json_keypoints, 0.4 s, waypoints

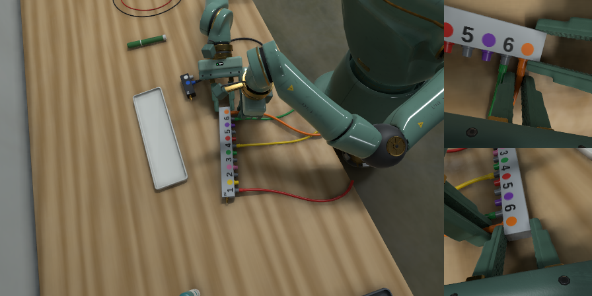R 689 -20 19, 39 73 -55, 88 -47 0, 29. L 657 17 15, 20 -19 -96, -47 -88 8, 10. Camera 827 349 676, -10 -38 -92, -86 50 -11
{"right": {"points": [641.6, -108.1, 85.3, 667.1, -8.4, 18.9, 710.5, -31.5, 19.0]}, "left": {"points": [632.5, 40.4, 130.5, 649.7, 3.6, 16.5, 664.0, 30.3, 14.1]}}

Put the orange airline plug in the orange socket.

{"right": {"points": [641.4, -108.0, 85.2, 679.9, -15.1, 18.9, 697.6, -24.6, 19.0]}, "left": {"points": [631.9, 46.0, 150.7, 649.3, 10.8, 36.3, 663.6, 37.6, 34.3]}}
